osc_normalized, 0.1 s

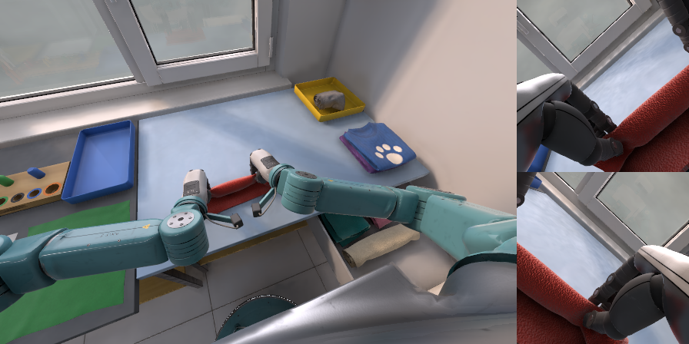R 507 -128 753, 37 7 -93, 93 5 37, 5, tips 15 29 125, 22 49 125, 3 50 126. L 499 23 753, 37 -7 -93, -93 4 -38, 5, tips 15 -30 125, 22 -49 125, 4 -49 127. Base. Head -20 54. Camera 202 -25 1205, 55 -20 -81, -34 -94 0

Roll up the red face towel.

[-0.023, 0.001, 0.001, 0.006, -0.101, 0.000, 1.00, 0.000, 0.000, 0.000, 0.000, 0.000, 0.000, 0.000, 0.000, 0.000, -0.027, 0.002, 0.000, -0.005, -0.095, 0.000, 1.00, 0.000, 0.000, 0.000, 0.000, 0.000, 0.000, 0.000, 0.000, 0.000, 0.000, 0.000, 0.000, 0.000, 0.000]
